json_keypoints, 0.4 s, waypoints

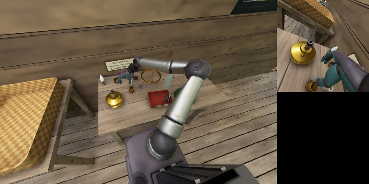R 568 79 160, 0 0 -100, 42 91 0, 58, tips 15 10 124, 24 82 125, 6 83 125, -10 41 65, -22 39 59. Base. Head -17 52. Camera 14 131 730, 59 -18 -79, -29 -96 0
{"arm": {"points": [567.8, 79.3, 280.1, 551.5, 44.2, 160.1, 584.4, 114.5, 160.1], "thumb": [14.8, 10.3, 124.2], "index": [23.9, 82.5, 125.5], "middle": [5.9, 83.2, 125.4], "ring": [-10.1, 40.5, 65.0], "little": [-21.8, 39.4, 59.3]}, "base": [0.0, 0.0, 0.000], "head": [-0.296, 0.906]}

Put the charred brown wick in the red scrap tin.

{"arm": {"points": [523.3, 183.5, 321.7, 511.6, 146.2, 201.7, 534.2, 220.7, 201.6], "thumb": [14.9, 9.6, 124.1], "index": [23.9, 82.6, 125.5], "middle": [5.8, 83.1, 125.4], "ring": [-10.1, 40.6, 65.8], "little": [-21.6, 39.4, 59.3]}, "head": [-0.295, 0.905]}
